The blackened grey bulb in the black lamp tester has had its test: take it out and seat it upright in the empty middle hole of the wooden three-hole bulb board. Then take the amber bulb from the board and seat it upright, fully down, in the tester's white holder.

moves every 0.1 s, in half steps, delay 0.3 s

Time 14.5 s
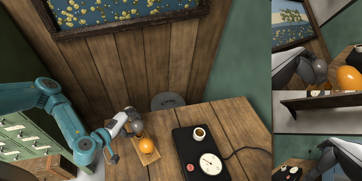C551 R502595223532560573591459494096t515488623i521606624m504606625e430632156 L484650326552581527472546416051t515487625i521420625m504422625e404614345

L500510500
L500510500
L500512500
L500512500
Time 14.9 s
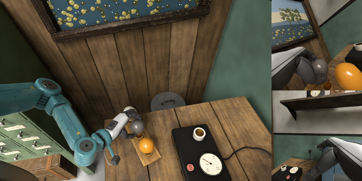C551 R502595223532560573591459494096t515488623i521606624m504606625e430632156 L484652326552581527472546416051t515487625i521420625m504422625e403615344

L500510500
L500510500
L500508500
hold
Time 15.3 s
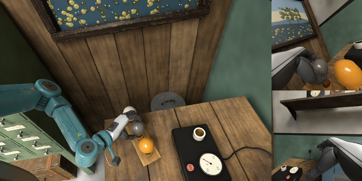C551 R502595223532560573591459494096t515488623i521606624m504606625e430632156 L484655326552581527472546416051t515487625i521420625m504422625e403615344

hold
L498502501500500500500t501489499i499507500m500504500
L498500499t500501500i500501500m500501500
Li500499500m500499500
Lt500502500i500499500m500498500
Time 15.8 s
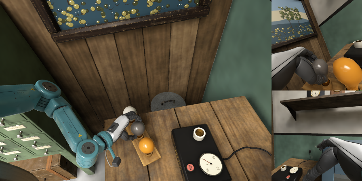C551 R502595223532560573591459494096t515488623i521606624m504606625e430632156 L484656326552581527472546416051t516487625i521420625m504422625e403616343

Lt500501500i500498500m500498500
L500498500t500502500i500498500m500497500
L498486499t500507500i500492500m500491500
L493472496t500512500i500487500m500486500
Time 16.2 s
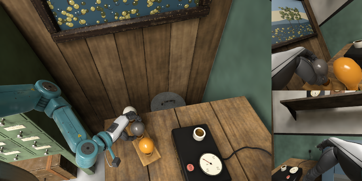C551 R502595223532560573591459494096t515488623i521606624m504606625e430632156 L484656325552581527472546416055t516490625i521418625m504420625e403616343

L492460484500504500500t500511500i500489500m500487500e506490509
L493456467500508500500e511494503
L496460445501512498500e514504490
L498470430501516498500e517514479
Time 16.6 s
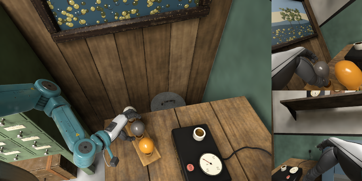C551 R502595223532560573591459494096t515488623i521606624m504606625e430632156 L483652324552581526472546416075t516499625i521407626m504409625e403615344

L501478434501516498500e517514479
L502484444502514499500
L500488461502510499500
L499492473500508500500e499512488
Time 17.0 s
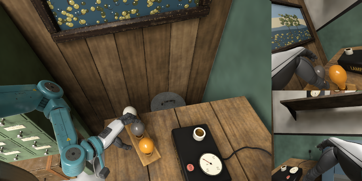C551 R502595223532560573591459494096t515488623i521606624m504606625e430632156 L483644312556580522464547419084t516503625i521404626m504404625e405616342

L501496487
L501498496
hold
hold
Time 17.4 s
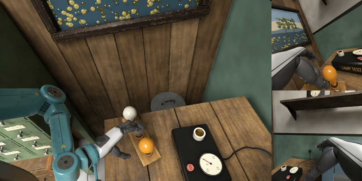C551 R502595223532560573591459494096t515488623i521606624m504606625e430632156 L483642305557580518459547422084t516503625i521404626m504404625e407618339

hold
L507512502t500496500i500504500m500505500
L516524506
L525536508t499496500i500504500m500505500
L532542510t499496500i500504500m500505500
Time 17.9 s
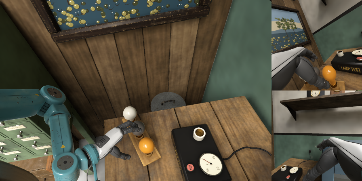C551 R502595223532560573591459494096t515488623i521606624m504606625e430632156 L483642304557580518458547422084t516503625i521404626m504404625e407619338

L532542510i500504500m500505500
L529538509t500497500i500504500m500505500
L522530507t500497500i500504500m500505500
L516522504t500497500i500504500m500505500
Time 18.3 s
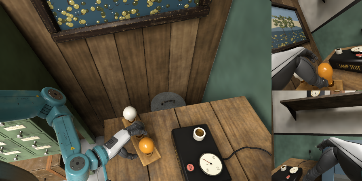C551 R502595223532560573591459494096t515488623i521606624m504606625e430632156 L489650306557580518458547422072t515497625i521410626m504411625e408620337

Lt500497500i500504500m500505500
Lt500497500i500505500m500505500
Lt500497500i500505500m500505500
Lt500496500i500505500m500505500
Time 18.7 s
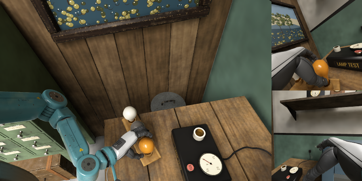C551 R502595223532560573591459494096t515488623i521606624m504606625e430632156 L493656308557580518458547422063t515494625i521415626m504417625e409621335

Lt500496500i500505500m500505500
Lt500501500i500501500m500501500
Lt500493499i500504499m500502499
L500502500t501485499i500508499m500504499
Lt501479497i500512498m500506498
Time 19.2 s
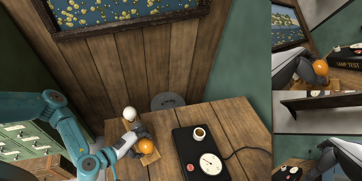C551 R502595223532560573591459494096t515488623i521606624m504606625e430632156 L493656308557580518458547422054t515491625i521421626m504423626e409621335

Lt501480498
Lt501479497i499515498m500509498
hold
hold
L500482500e506492509
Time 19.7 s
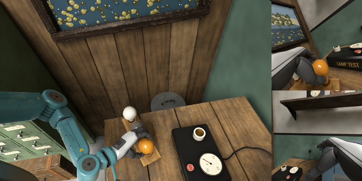C551 R502595223532560573591459494096t515488623i521606624m504606625e430632156 L493656307557580518458547422051t515489624i521422625m504424625e409621335

L500462500
L506442500
L513430503500502500500
L531426506500506500500
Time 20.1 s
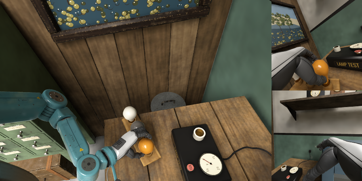C551 R502595223532560573591459494096t515488623i521606624m504606625e430632156 L493655308557580518458547422051t515489624i521423625m504425625e409620336

L553430513499508498500e535470516
L576440515500510500500e544466511
L592448519500514500500e545466507
L598454520500516500500e545468505
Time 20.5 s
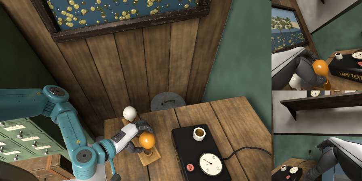C551 R502595223532560573591459494096t515488623i521606624m504606625e430632156 L496641308557580517457547423051t515489624i521423625m504425625e412617338

L601456521499516498500e546468501
L603454521499516498500e547466496
L601458521499516498500e547466492
L594476521500514500500e544474486
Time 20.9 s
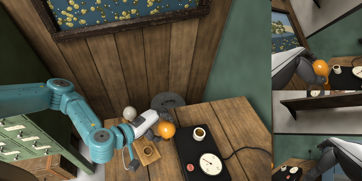C551 R502595223532560573591459494096t515488623i521606624m504606625e430632156 L514630312559580512450547427051t515489624i521423625m504425625e422610340

L585500517500514500500e537482482
L557530512
L526552506499504498500
L507552502
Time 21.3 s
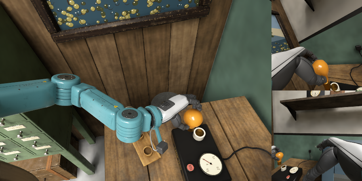C551 R502595223532560573591459494096t515488623i521606624m504606625e430632156 L535622316560580505443547433051t515489624i521423625m504425625e432603338

L502538499
L500520500
hold
hold
